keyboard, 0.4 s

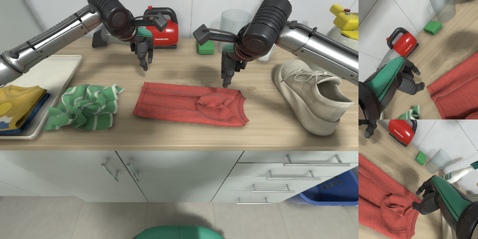R 132 325 394, 1 100 0, 5 0 100, 12, tips 15 27 124, 15 66 125, 6 44 75, -10 40 66, -22 39 59. L -102 332 481, 0 100 0, -23 0 -97, 13, tips 15 -27 124, 15 -66 126, 7 -43 74, -10 -41 66, -22 -39 60. Base. Head 0 46. Camera 1293, 0 80 60, 100 0 0

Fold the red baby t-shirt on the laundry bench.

R> a1 f17 w3 k3 e3 x12 thumb 1 7 -2 index 1 -7 -2 middle 0 0 -1 ring 0 0 -1 L> d5 f15 s10 k3 q2 j1 x7 thumb 0 -5 -1 index 0 7 -1
